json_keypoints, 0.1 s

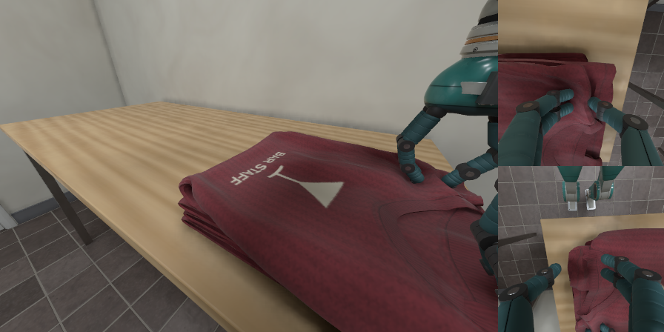R 316 -92 114, 0 7 -100, 2 100 7, 58, tips 0 -38 146, 12 37 147, -12 37 147. L 515 -66 85, -2 -2 -100, -1 -100 2, 21, tips 0 19 145, 12 -19 146, -12 -18 146. Base. Head 32 29. Camera 183 48 220, 75 46 -48, 52 -85 0
{"right": {"points": [316.0, -100.6, 233.3, 315.5, -130.9, 110.8, 317.0, -52.9, 116.5], "thumb": [0.0, -38.0, 145.5], "index": [11.5, 37.3, 146.8], "middle": [-11.5, 37.2, 146.7]}, "left": {"points": [517.8, -63.9, 205.3, 515.1, -86.4, 85.7, 515.6, -45.6, 84.9], "thumb": [0.0, 19.3, 145.0], "index": [11.5, -18.6, 146.0], "middle": [-11.5, -18.5, 146.4]}, "base": [0.0, 0.0, 0.000], "head": [0.551, 0.498]}

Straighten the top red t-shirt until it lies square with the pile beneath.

{"right": {"points": [316.0, -100.5, 233.2, 315.5, -131.0, 110.7, 317.0, -52.8, 116.3], "thumb": [0.0, -37.8, 145.5], "index": [11.5, 36.9, 146.8], "middle": [-11.5, 36.7, 146.6]}, "left": {"points": [517.3, -59.8, 206.4, 515.0, -84.6, 87.2, 515.5, -43.2, 85.7], "thumb": [0.0, 17.3, 144.5], "index": [11.5, -17.2, 145.9], "middle": [-11.5, -16.5, 146.0]}, "head": [0.550, 0.498]}
